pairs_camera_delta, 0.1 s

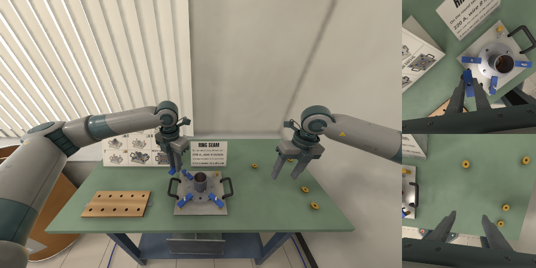R 338 169 545, 0 81 58, 100 0 0, 70. L -111 145 588, 0 82 58, 85 31 -43, 22. Base. Head 0 35. Camera 749, 0 -81 -58

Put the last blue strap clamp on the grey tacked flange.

R: position x=+0 y=+0 z=+0 | L: position x=+73 y=-9 z=+12 rotation rx=+0.4 ry=+4.5 rz=+2.7 grip=-22 | base forward=+0 left=+0 turn_left=+0.0
